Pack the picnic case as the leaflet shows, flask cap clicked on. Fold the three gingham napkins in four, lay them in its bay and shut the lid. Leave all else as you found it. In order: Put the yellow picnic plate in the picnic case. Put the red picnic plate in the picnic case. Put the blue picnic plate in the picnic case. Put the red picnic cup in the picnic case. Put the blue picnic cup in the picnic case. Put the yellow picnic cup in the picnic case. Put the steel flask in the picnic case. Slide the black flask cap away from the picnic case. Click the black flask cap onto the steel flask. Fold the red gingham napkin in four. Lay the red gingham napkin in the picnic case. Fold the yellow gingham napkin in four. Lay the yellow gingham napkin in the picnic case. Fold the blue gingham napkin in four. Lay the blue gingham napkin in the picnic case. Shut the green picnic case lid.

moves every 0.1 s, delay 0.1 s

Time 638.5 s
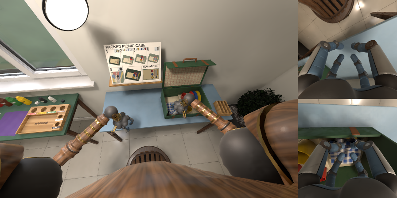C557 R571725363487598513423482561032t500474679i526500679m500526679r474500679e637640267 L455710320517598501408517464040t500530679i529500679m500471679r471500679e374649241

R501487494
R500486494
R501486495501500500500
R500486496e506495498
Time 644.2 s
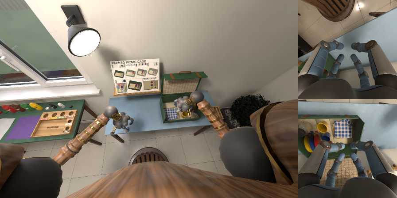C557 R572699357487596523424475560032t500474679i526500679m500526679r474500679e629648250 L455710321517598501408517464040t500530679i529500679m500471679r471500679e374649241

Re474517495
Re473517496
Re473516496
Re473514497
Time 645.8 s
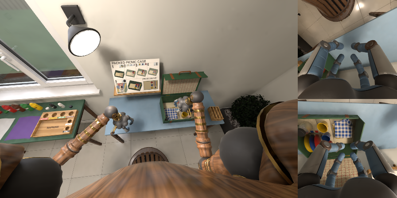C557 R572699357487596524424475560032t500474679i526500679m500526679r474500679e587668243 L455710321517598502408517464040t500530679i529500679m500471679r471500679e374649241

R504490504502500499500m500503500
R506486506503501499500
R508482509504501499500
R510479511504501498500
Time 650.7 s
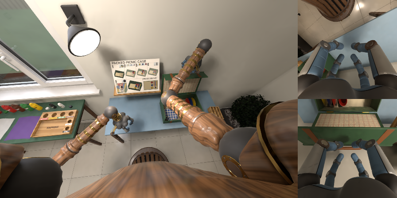C557 R592654430497596527423481561043t500469679i532500679m500532679r468500679e537629336 L455710320518598502408517464040t500530679i529500679m500471679r471500679e374649240

R500501501500500500500
hold
hold
hold
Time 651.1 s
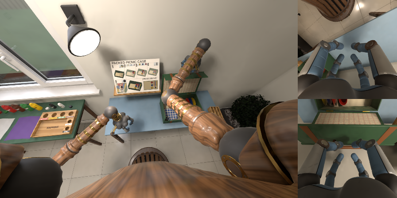C557 R592654432498596527423481561043t500469679i532500679m500532679r468500679e537628337 L455710320518598502408517464040t500530679i529500679m500471679r471500679e374649240

hold
R501501499
R501503500
R500505500
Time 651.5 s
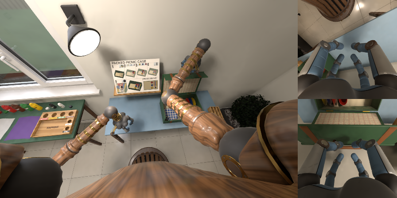C557 R592655432498596527423481561043t500469679i532500679m500532679r468500679e537628337 L455710320518598502408517464040t500530679i529500679m500471679r471500679e374649240

R500506500
R501506501
R501506501
R500506501e499498501
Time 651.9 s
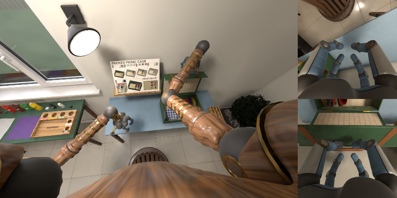C557 R592657433498596527423481561043t500469679i532500679m500532679r468500679e537629336 L455710320518598502408517464040t500530679i529500679m500471679r471500679e374649240

R500506500e498498501
R500505500
R500504500
hold
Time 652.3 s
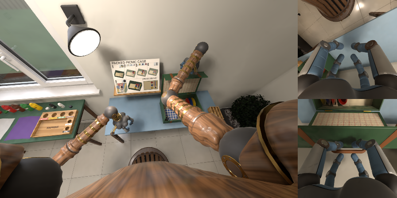C557 R592661434498596527423481561043t500469679i532500679m500532679r468500679e537629336 L455710320518598502408517464040t500530679i529500679m500471679r471500679e374649240

hold
Rt500503500i497500500m500497500r502500500
Rt500503499i496500499m500496499r503500499
Rt500508497i489500496m500489496r510500496
Rt500501500i499500500m500498500r501500500
Rt500501501i500500501m500499501r500500501
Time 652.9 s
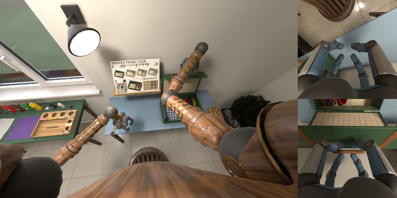C557 R592661434498596527423481561035t500473678i527500678m500527678r472500677e537629336 L455710320518598502408517464040t500530679i529500679m500471679r471500679e374649240

Rt500499501i501500501m500501501
Rt500507497i490500496m500490496r509500497
Rt500501500i500499500m500499500r500500501
Rt500504498i494500497m500494497r506500497
Rt500509496i488500494m500488494r512500494
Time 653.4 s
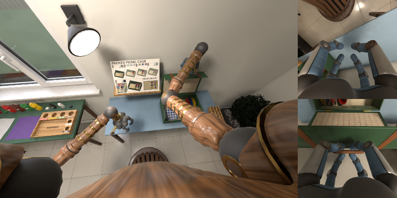C557 R592661434498596527423481561024t500477677i522500677m500521676r476500677e537630336 L455710320518598502408517464040t500530679i529500679m500471679r471500679e374649240

Rt500515493i480500489m500480489r520500489
Rt500510495i486501492m500487493r513500493
Rt500509495i488503493m503488493r509498495
Rt500511494i486504492m504487492r511497494
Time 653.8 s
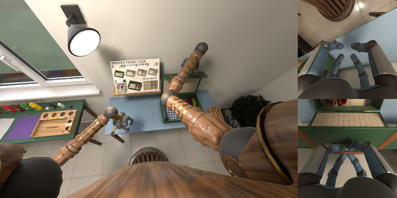C557 R592661434498596527423481561014t500481676i516497674m497515674r485502673e537630335 L455710320518598502408517464040t500530679i529500679m500471679r471500679e374649240

Rt500513492i484505490m505484490r513496492
Rt500515491i481505488m505481488r516496490
hold
Rm506482488r516495490
Ri482506489
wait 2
Ri482507489m507482488r515494490
hold
Rm508482488r515493490
hold
Ri482508489r515492490
R501497496
R501497494501499500500
R501496492502499500500i482509488m509482488r516491490
R501496491502500500500
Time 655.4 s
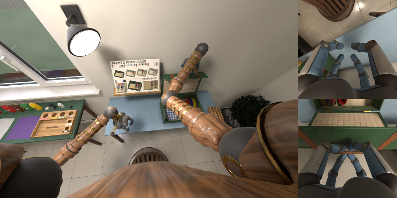C557 R592661433497596527423481561013t500482676i516497674m498515674r485502673e537630334 L455710320518598501408517464040t500530679i529500679m500471679r471500679e374649240

R502496491502500500500
R501496492502500500500i482510488m510482488r516490490
R501496492502500500500
R501497493502500500500
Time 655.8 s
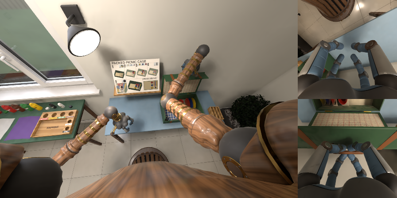C557 R592661430497595530423479560013t500482676i516498674m498515674r485502673e536633332 L455710320518598502408517464040t500530679i529500679m500471679r471500679e374649240

R501497493t499514491i483511489m511483489r514489491
R502496492501500500500t499512493i486511491m512486491r511489493
R502497492502500500500t499509495i490512494m512490494r507488496
R501497492502500500500t499510494i489511493m512489493r508488495
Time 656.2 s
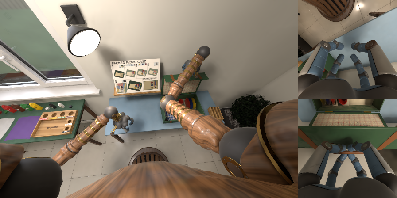C557 R593661427497594533423477560014t500481676i516498674m498515674r485502673e535635330 L455710320518598501408517464040t500530679i529500679m500471679r471500679e374649240

R501497492502500500500t499512493i485511491m512486491r511488493
R502497492t499510494i489512493m512489493r508488495
R502497492501499501500t499509494
R501497492502499501500t499512493i486512491m512486491r510488493
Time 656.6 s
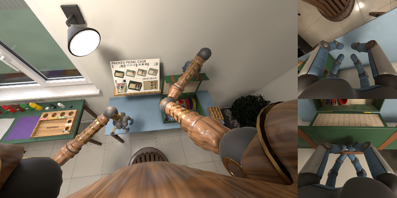C557 R593660425497594535423476559014t500481676i517498675m498515674r484501673e535638327 L455710320518598501408517464040t500530679i529500679m500471679r471500679e374649240

R501497492502500500500t499514491i483512489m512483489r513488491
R502497492502500500500t499516490i480512487m513481487r516488489
R502497492t499516490
R501497492501500500500t499515490r515487490
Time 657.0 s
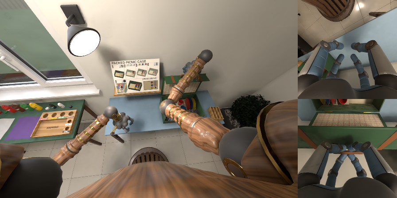C557 R593660423496593538423473558014t500481676i517498675m498515674r485501673e534640325 L455710320518598501408517464040t500530679i529500679m500471679r471500679e374649240

R501497492502500500500t499515490
R502497492502500500500e496501497
R502497492502500500500
R502497492t499515490i480513486m514481486r515486489
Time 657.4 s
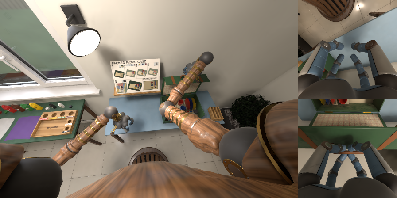C557 R593660420496591540423471557014t500482676i516498674m498515674r485501673e533642322 L455710320518598501408517464040t500530679i529500679m500471679r471500679e374649240

R502497492501500500500
R502497492502500500500
R502498492502500500500
R502498492502500500500t499515490i480514486r514485490
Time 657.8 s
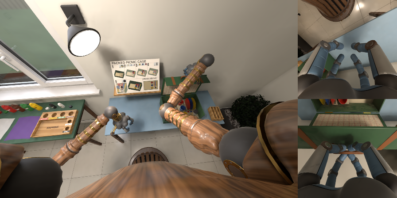C557 R594660418496590542423470557014t500482676i516498674m498515674r485501673e533644320 L455710320518598501408517464040t500530679i529500679m500471679r471500679e374649240

R502495491
R502496491501500500500
R502496492502500500500t499516490m515482487
R501496500500500500500
